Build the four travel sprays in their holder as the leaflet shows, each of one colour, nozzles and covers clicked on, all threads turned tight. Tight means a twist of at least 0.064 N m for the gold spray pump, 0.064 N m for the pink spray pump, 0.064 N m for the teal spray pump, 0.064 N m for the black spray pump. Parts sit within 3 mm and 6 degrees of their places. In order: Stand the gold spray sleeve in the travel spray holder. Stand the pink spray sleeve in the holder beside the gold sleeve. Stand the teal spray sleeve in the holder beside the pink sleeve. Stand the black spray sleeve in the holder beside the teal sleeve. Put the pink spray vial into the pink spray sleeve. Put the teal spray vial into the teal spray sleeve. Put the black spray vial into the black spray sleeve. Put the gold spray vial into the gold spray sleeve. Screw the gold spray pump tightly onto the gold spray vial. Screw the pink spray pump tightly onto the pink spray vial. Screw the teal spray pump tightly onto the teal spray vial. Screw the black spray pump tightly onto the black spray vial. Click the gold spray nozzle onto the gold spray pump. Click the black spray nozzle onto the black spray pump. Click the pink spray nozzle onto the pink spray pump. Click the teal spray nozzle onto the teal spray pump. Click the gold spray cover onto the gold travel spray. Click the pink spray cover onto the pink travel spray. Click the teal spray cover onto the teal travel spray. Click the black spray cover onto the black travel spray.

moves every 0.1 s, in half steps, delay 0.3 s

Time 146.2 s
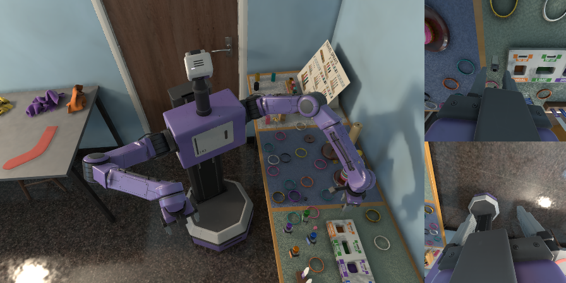C550 R457741357500600500409500458094e384700396 L624795396499600500485500401037e587702461

hold
L501500503
L504504506
L504520506
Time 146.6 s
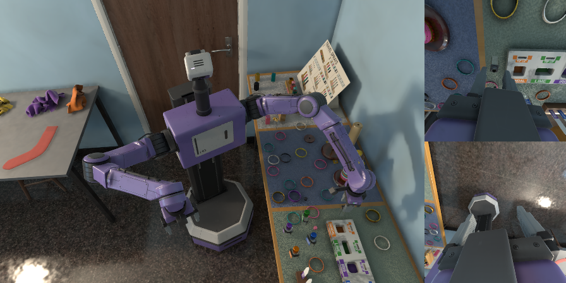C550 R457741357500600500409500458094e384700396 L624795395500600500485500401037e586702460

L502542505
L501550503
L502542501
L500526500
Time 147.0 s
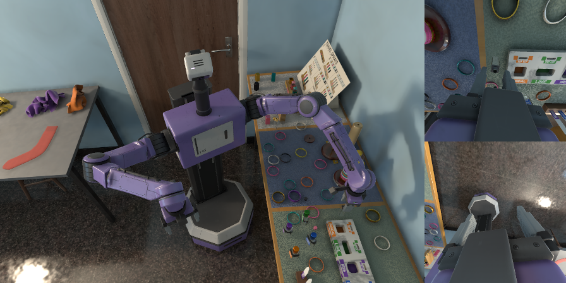C550 R457741358500600500409500458094e384700396 L625796396500600500485500401037e587703460

hold
L499504502498500499463
L500500500
hold
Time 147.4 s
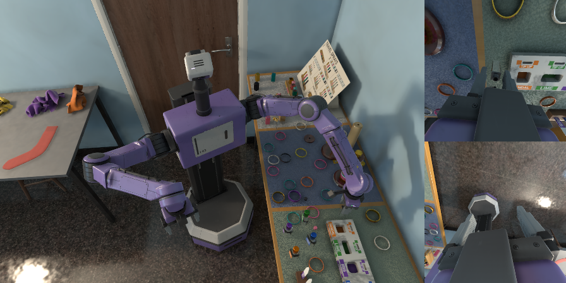C550 R457741357500600500409500458094e384700396 L625803396500600500485500401037e587706459

hold
L499488502
L496466505500502500500
L483434521500508500500
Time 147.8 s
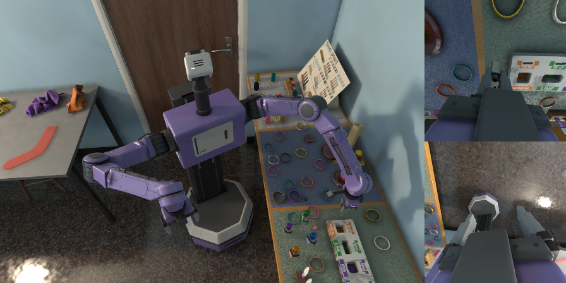C550 R457741358500600500409500458094e384700396 L625803396500600500486500401020e587705459

L464400547500520500500e489420570
L451378565502528501500e482406593
L447366570502530501500e478408602
L456378555502524501500
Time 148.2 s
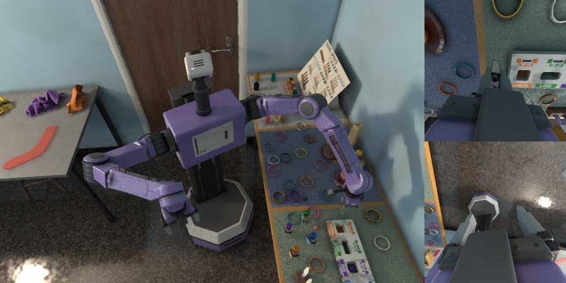C550 R457741357500600500409500458094e384700396 L623797398500600499483499401020e586698464

L473404534
L489438515
hold
hold
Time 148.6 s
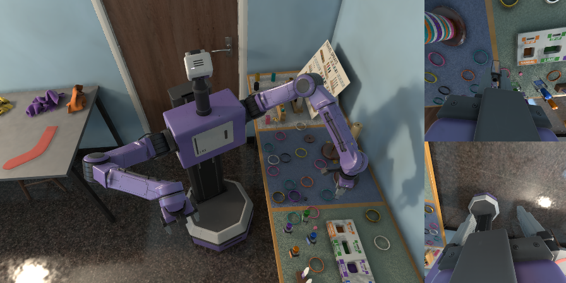C550 R457741358500600500409500458094e384700396 L616778407501600499469499405020e583687476

hold
hold
B499500501
B494500507
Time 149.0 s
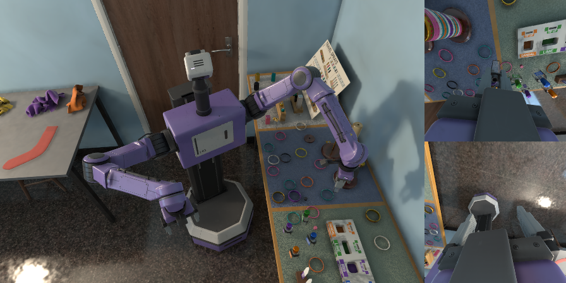C550 R457741357500600500409500458094e384700396 L615771409500600500467500406020e581684480

B483500519
L500498504 B469499534
R500496509 L499494511 B457498549
L499494515 B447497560
